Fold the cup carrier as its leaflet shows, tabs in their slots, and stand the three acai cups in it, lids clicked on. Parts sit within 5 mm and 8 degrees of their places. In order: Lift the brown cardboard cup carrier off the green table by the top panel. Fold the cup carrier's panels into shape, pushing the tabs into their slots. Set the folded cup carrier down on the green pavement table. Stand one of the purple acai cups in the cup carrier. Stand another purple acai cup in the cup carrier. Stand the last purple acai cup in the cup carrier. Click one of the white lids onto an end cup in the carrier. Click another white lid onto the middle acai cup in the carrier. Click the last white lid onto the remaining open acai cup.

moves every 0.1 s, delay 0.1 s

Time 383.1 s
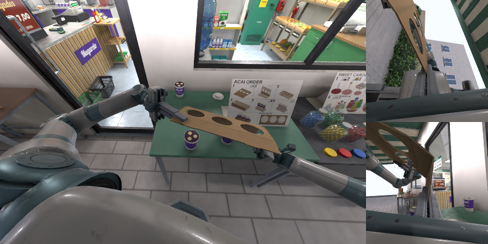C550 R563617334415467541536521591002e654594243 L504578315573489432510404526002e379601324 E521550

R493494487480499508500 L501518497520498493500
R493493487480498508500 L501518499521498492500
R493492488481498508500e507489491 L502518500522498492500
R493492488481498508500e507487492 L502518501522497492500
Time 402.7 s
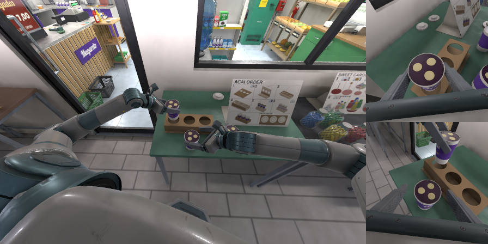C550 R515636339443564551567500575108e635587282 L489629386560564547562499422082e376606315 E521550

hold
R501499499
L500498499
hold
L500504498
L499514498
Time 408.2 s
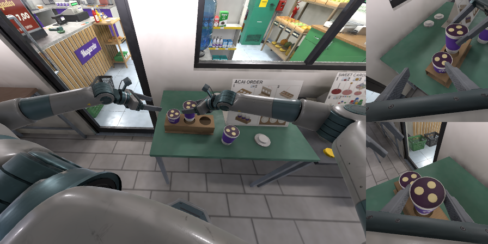C550 R509628384443564551567500575083e617568304 L462621384560564548562499422097e353569302 E521550

hold
hold
hold
R502509498e497505501
R503521498e497511500
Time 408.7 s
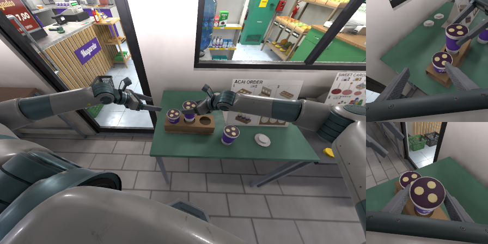C550 R509628384443564551566500575083e617568304 L462621384560564548562499422097e353569302 E521550

R503529498
R502530498
R502528498
R501525498
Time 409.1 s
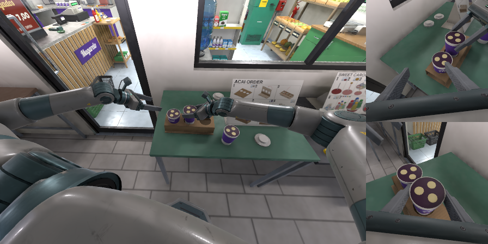C550 R509639384443564551566500575083e616573303 L462621384560564548562499422097e353569302 E521550

R501520498
R501516498
R500509498
R500503498
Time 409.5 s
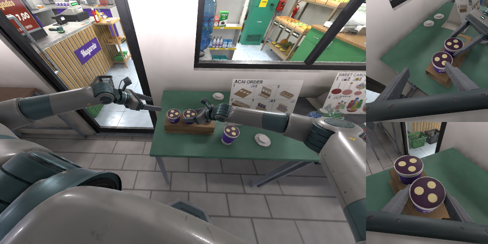C550 R509647384443564551566500575083e615580302 L462621384560564548562500422097e353569302 E521550

hold
hold
R501500499500500500514
R501497498
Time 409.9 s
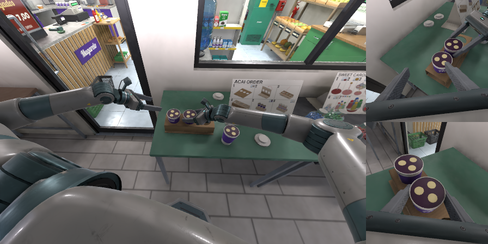C550 R509647384442564551567500575083e615581302 L462621384560564548562500422097e353569302 E521550

R506486494e506486500
R512471488
R519457482
R524450477
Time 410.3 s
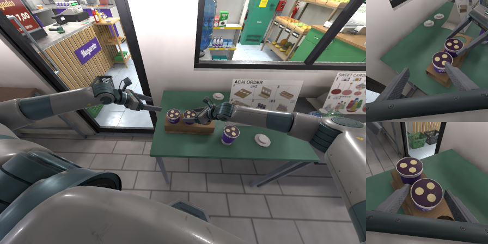C550 R512641382443564551567500575097e618578301 L462621384560564548562499422097e353570302 E521550

R532452473500501500500e535465481
R540460469499503500500
R548476466499506500500
R553489464499507500500e543499456
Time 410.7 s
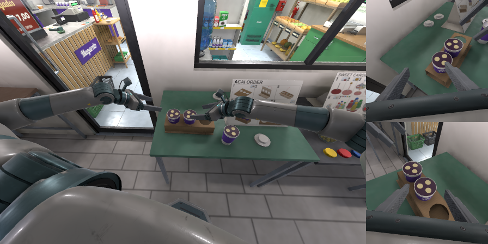C550 R524625373444564553569500573097e631567294 L462621384560564548562499422097e353569302 E521550

R556498463500508500500e542504451
R557501463500509500511e540503448
R557502463500509500500e537504445
R557502463500509500500e534501443
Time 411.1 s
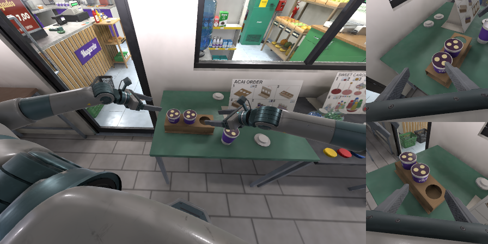C550 R544624360450564559576500565108e646568277 L462621384560564548562499422097e352569302 E521550

R557503463500509500500e531499441
R555506465500509500500
R547515474499510500500
R535523485499510500500
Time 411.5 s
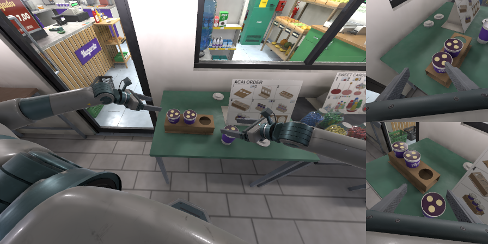C550 R564626348457564564583500556108e658568255 L462621384560564548562499422097e352569303 E521550

R518527497500508500500
R506525505500505500500
R499515506
hold
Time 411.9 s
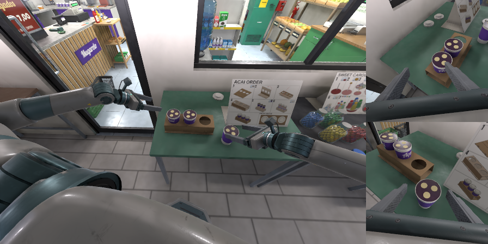C550 R571635347463564567588501548108e659575247 L462621384560564548562500422097e352570303 E521550

R500501500
hold
hold
hold
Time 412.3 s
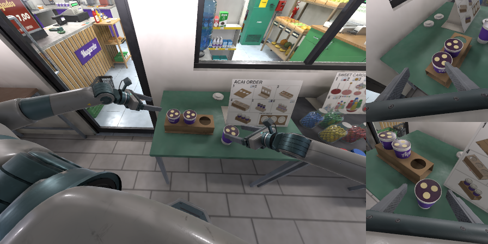C550 R570636348463564567588500548108e659577248 L462621384560564548562500422097e352570303 E521550

hold
hold
R500499499
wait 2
R499508505500501499500e497503508
R498517511
R495524514
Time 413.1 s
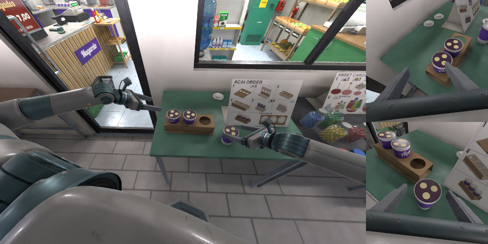C550 R570638349464565567588500547108e658577249 L462621384560564548562500422097e352570303 E521550

R494525514
R494523512501500500500
R495519509
R497512505
